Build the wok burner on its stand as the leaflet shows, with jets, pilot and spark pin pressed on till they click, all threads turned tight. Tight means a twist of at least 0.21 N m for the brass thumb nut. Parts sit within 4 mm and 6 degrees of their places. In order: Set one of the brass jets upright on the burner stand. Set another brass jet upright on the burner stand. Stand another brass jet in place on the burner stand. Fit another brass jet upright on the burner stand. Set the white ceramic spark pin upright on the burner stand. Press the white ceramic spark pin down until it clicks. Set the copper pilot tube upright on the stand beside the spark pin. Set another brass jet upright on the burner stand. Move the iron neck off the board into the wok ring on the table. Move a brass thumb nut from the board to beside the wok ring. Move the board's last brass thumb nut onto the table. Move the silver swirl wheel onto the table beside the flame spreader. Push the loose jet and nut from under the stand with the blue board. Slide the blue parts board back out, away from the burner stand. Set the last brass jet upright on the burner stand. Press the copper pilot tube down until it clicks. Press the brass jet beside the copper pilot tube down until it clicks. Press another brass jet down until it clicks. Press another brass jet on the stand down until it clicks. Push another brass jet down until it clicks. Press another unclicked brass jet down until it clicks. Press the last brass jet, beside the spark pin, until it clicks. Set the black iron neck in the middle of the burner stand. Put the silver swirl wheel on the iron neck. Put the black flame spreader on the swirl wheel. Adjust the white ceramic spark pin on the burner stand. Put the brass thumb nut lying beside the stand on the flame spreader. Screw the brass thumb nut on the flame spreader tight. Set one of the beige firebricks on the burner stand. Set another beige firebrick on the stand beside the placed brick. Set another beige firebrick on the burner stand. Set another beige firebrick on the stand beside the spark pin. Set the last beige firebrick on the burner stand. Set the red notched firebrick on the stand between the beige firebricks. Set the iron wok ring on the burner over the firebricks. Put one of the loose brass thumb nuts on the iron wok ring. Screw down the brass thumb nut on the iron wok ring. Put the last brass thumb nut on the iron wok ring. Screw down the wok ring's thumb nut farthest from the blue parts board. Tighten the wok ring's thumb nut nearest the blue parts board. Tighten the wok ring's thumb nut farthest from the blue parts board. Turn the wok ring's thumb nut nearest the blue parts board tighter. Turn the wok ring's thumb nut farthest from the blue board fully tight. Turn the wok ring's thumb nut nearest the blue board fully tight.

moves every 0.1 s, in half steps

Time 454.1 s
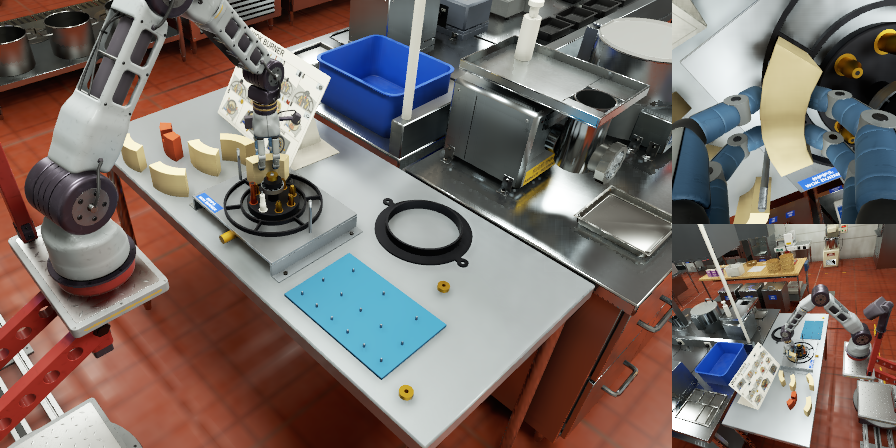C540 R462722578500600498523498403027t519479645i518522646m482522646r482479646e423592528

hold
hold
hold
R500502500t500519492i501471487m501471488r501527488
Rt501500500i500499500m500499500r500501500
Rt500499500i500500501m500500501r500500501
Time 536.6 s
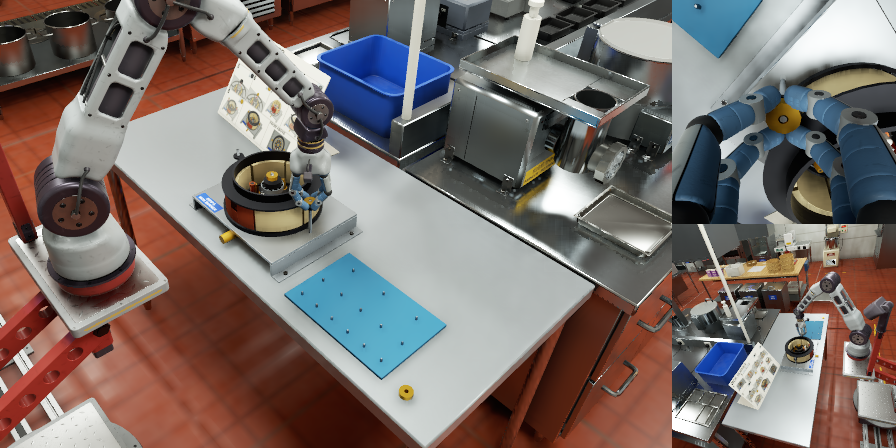C540 R492715526500600500401500511002t519490646i518508646m482509647r482493646e433585498

R500500500500614500500t500502500
R502500500500614500500i500503501r500498501
R502500500500614500500i500500499
R500500500500614500500t499500499i500500499m500500499
R500500500500614500500
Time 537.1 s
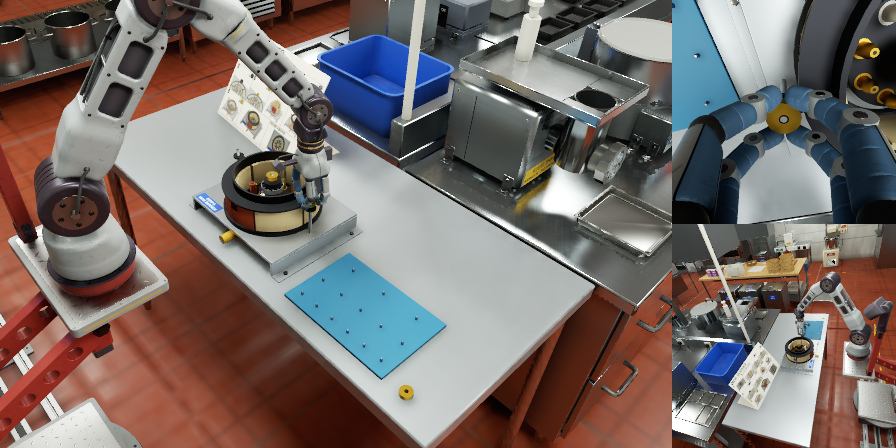C540 R492715526500600500450500587002t519491647i518509646m482509647r482492646e433585498

R500500500500612502500
R500500500500612502500
R500500500498614500500t500502500i500498499m500497499r500501499
R500500500498614500500t500503499i500495498m500494498r500504498
R500500500500614500500t500504499i500494498r500505498
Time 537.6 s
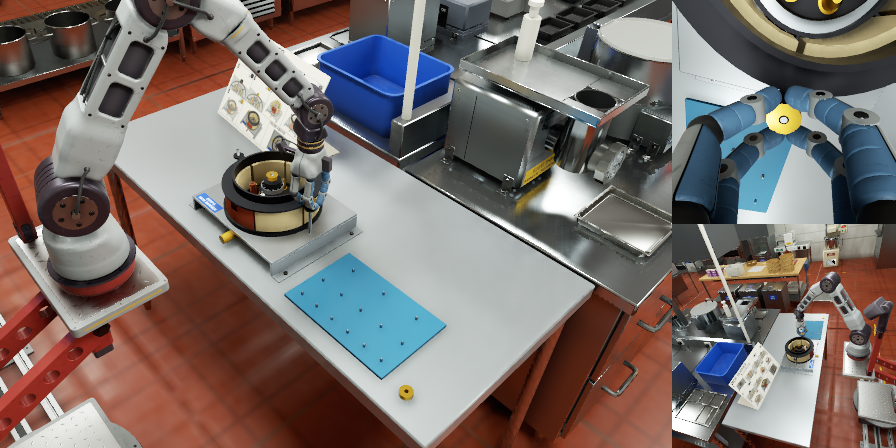C540 R492715526500600500558500581001t518491646i518508646m482509646r482492645e433585498

R500500500500614500500t500503499i500496499r500503499
R500500500500614500500t500502499i500498499m500497499r500502499
R500500500500614500500t500501500m500498500r500501500
R500500500500614500500i500499500m500499500
R500500500500612500500t499500500i500499500r500500501
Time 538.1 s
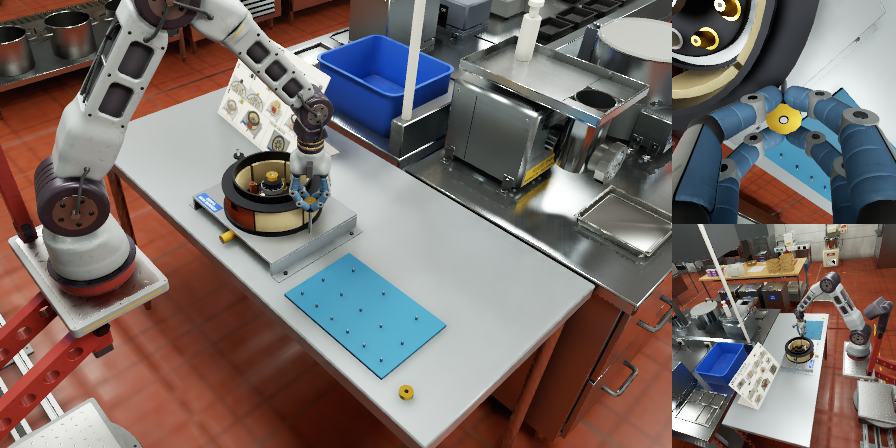C540 R492715526500600500599500490001t519491646i518508646m482508646r482492646e433585498

R500500500500612500500
R500500500500614500500i500499500m500499500
R500500500500614500500
R500500500500614500500
R500500500500614502500r500499500
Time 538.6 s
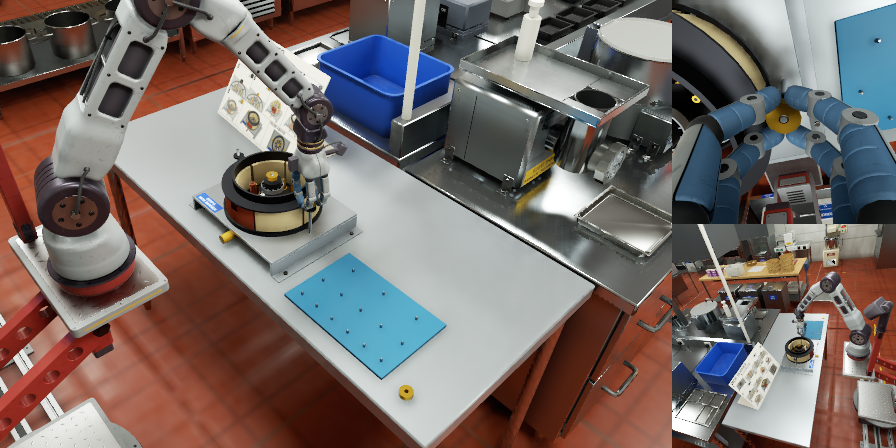C540 R492715526500600500541500409002t518491646i518508646m482509647r482492646e433585498

R500500500500614502500
R500500500498612500500i500500499m500500499
R500500500498612500500
R500500502498614500500
R500500500500606500500
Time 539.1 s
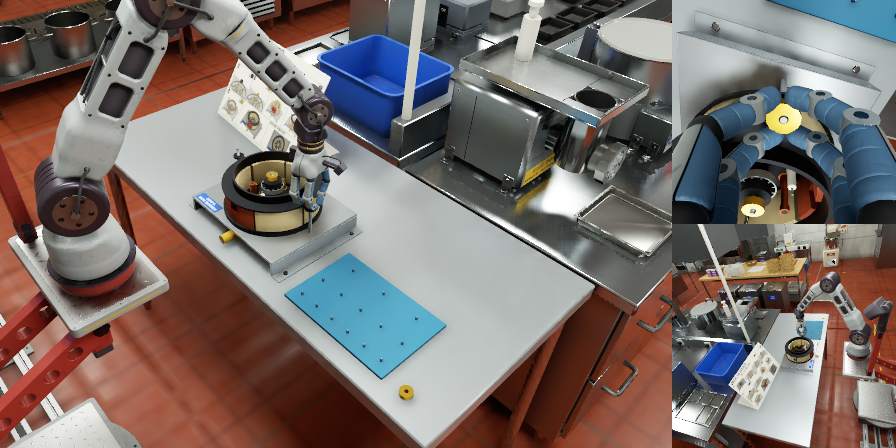C540 R492715526500600500442500418002t518491646i518509646m482509646r482492646e433585498

R500500500500568500500
hold
hold
hold
R500500500500500500500t500499500i500500501r500499500
Rt500496500i500503500m500503500r500496500
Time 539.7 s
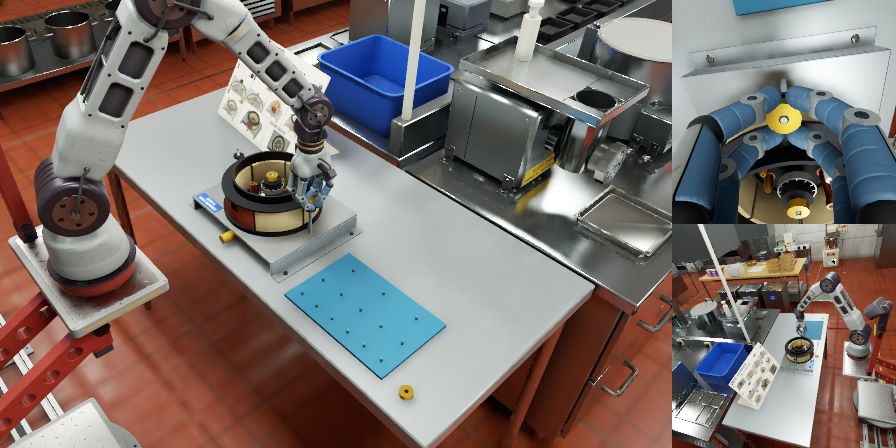C540 R492715526500600500421500439003t518491646i518509646m482510646r482492646e433585498

Rt500493501i500507501m500506501r500492501
Rt500493501i500508501m500507501r500492501
Rt500496500i500507500r500493500
Ri500503500m500503500
Rr500499500
